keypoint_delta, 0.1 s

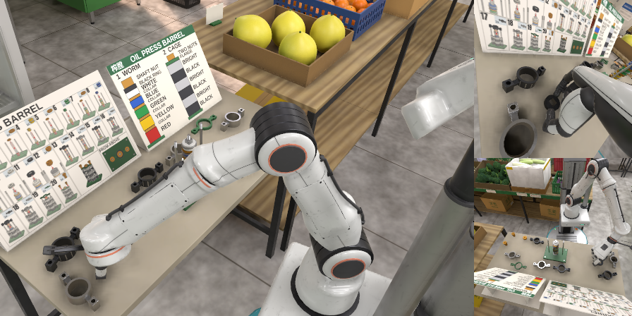R -293 961 647, -14 99 -2, -12 0 99, 20, tips 24 37 155, 24 96 156, 9 62 96, -14 58 85, -30 57 77. Base. Camera 959, 4 67 74, 100 -6 0

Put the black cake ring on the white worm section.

R500491500499501514502501486t501506498i501493498m500500496r499501496l500501497 B500500500
